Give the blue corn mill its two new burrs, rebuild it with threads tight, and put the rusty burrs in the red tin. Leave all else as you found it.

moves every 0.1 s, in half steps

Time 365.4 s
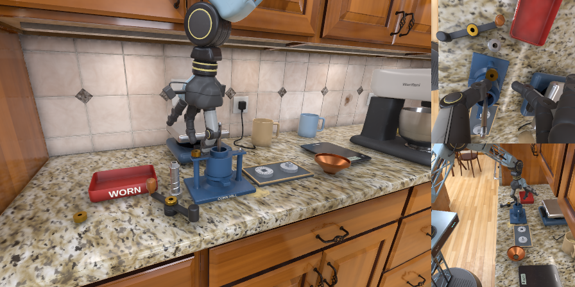C518 R485547390490599514444483582041t500464677i530624658m500528678r470623659e576414333

R479502532502512499500t500504500
R468500519500512500500t500505499
R462502506501512502500t500506499
R461502490501512502500t500505499
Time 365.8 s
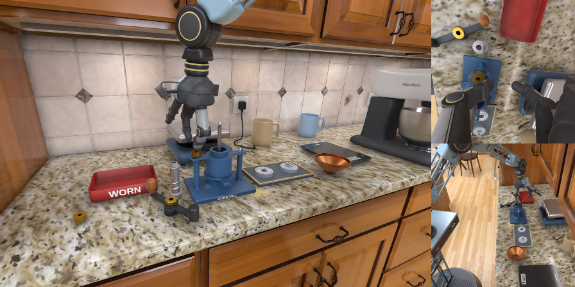C518 R481547394492599514450484585036t500469676i530624658m500528678r470623659e572418335

R467500475503512501500
R482500470500514500500
R496500468500514500500
R508500468500512500500t500497501
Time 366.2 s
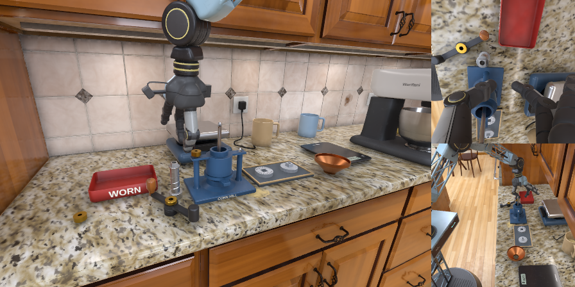C518 R476547388493599516459483590030t500474675i530624658m500528678r470623659e568418331

R521500468500512500500
R533500479500512500500t500494501
R542502492500512500500t500493502
R544504504500512500500t500493502
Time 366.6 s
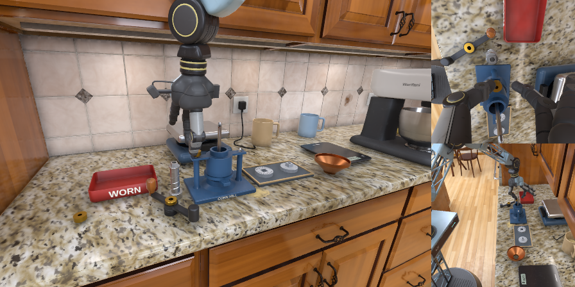C518 R482546384494598516468483593033t500471675i530624658m500528678r470623659e570415327

R540504518499512498500t500494502
R531506530499512498500
R519504538500510500500t500498500
R507504540502512499500
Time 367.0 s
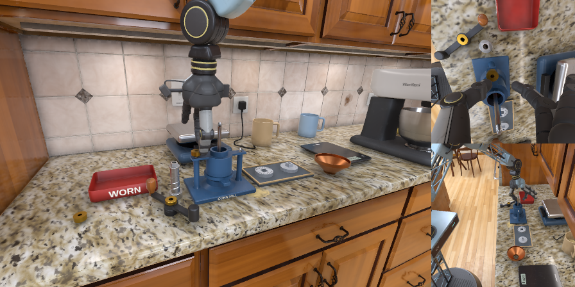C518 R487546389495599516476483596041t500464677i530624658m500528678r470623658e573414328

R494504540502512499500t500503499
R478504530502512499500t500505499
R467504521503512501500t500506500
R460504505501514502500t500505500
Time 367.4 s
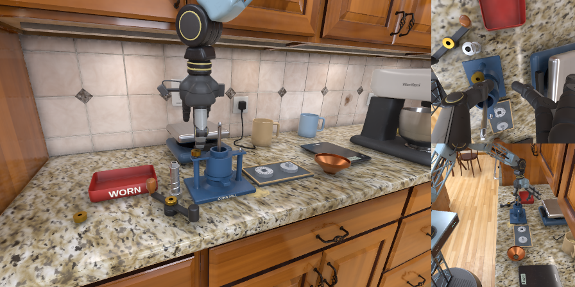C518 R484546395498599517484483597034t500470676i530624658m500528678r470623658e569417330

R463502489500514500500
R474500479502512499500
R484500472503512501500
R495500466501512502500t500497501
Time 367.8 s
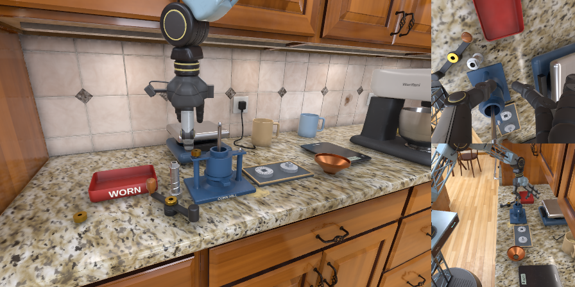C518 R478547391499598517493483598030t500474675i530624658m500528678r470623658e564419328

R509498463500512500500
R523502469494512500500t500494501
R535508478485512499500t500493501
R534512489478512499500t500492501
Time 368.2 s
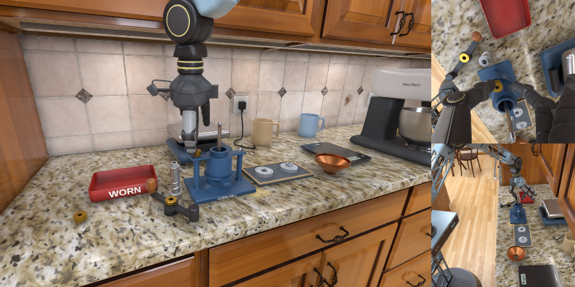C518 R482546384500599511502489599034t500471675i530624658m500528678r470623658e566417326

R521518487477512499500
R508518487481508500500t500496501
R502508493490504501500t500500501r500501499
R502500499t500502500i500501499
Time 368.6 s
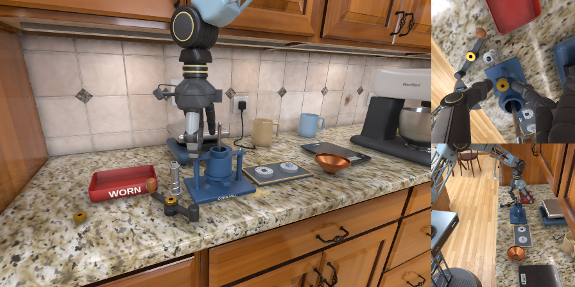C518 R484549382500600501507499600038t500467676i530624658m500528678r470623658e568418330

Rt500503500r500502499
hold
R501496504504500499500
R501488508514500497500
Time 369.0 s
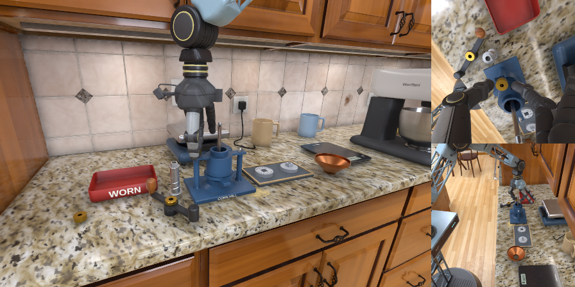C518 R484549383501600503507497600035t500469676i530624657m500528678r470625657e568418330

R508484510521500499500
R523488511523500499500
R532492521518500498500t500502499
R527498531510500499500
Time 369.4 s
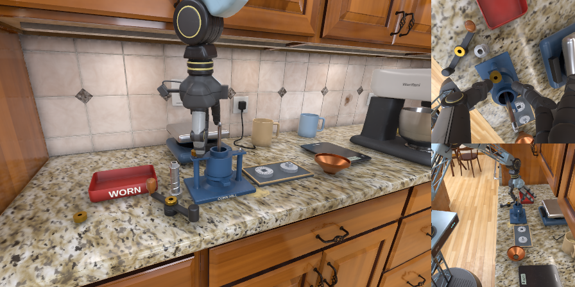C518 R488546386501599516507484598039t500466677i530624657m500528678r470625657e569414323

R514500537t500505499
R501502542t500507498
R483502537
R467504528t500505499
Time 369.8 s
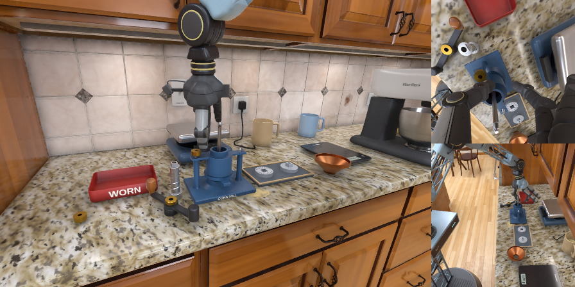C518 R488546394501599516507484598033t500471675i530624657m500528678r470625657e568416326

R462502513
R464500499t500499501
R468498485
R474500473t500498501
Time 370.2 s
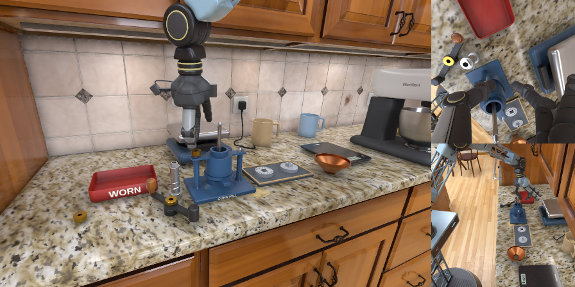C518 R481546393502599517507483598032t500473675i530624657m500528678r470625657e564419327

R488500464
R501500460t500495501
R517500463t500494501
R532502470t500492502
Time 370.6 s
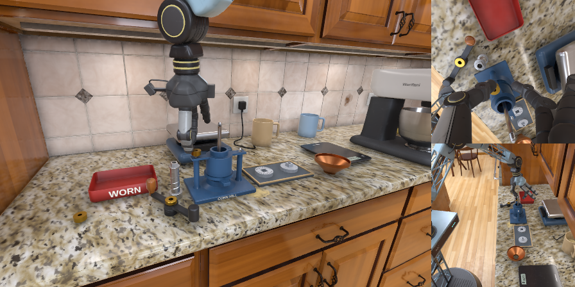C518 R481546386501599517507483598032t500473675i530624657m500528678r470625657e564417323

R542504486t500492502
R543504503
R538504519t500496501
R531504530
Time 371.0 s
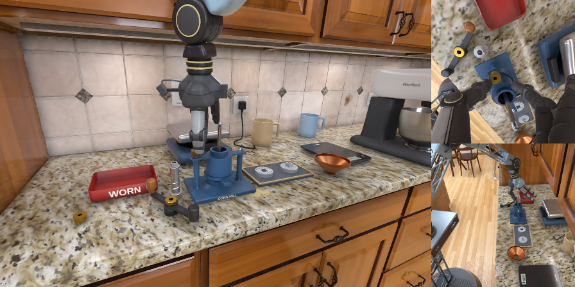C518 R488546386501599517507483598040t500464677i530624657m500528678r470625657e568414322

R516504537t500501500
R503504541t500504500
R485502539t500506499
R468504532t500507499e482520523
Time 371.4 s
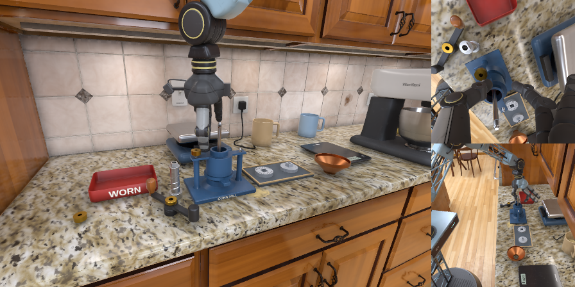C518 R489546394502599516506484599038t500467676i530624657m500528678r470625657e569415326

R456504514t500506499
R457502497
R467500484
R477500474
